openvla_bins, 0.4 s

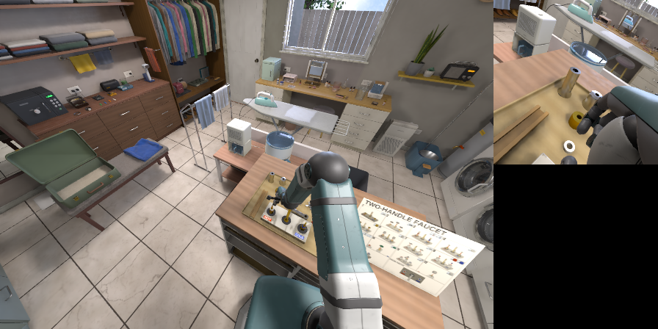R 166 202 967, -26 59 76, 33 -69 65, 19, tips 17 23 106, 17 71 107, 6 44 73. Base. Camera 941, 0 -70 -71

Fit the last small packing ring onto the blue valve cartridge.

149 133 190 119 131 104 52 128 128 128 128 128 129 128 128 128 128 128 128
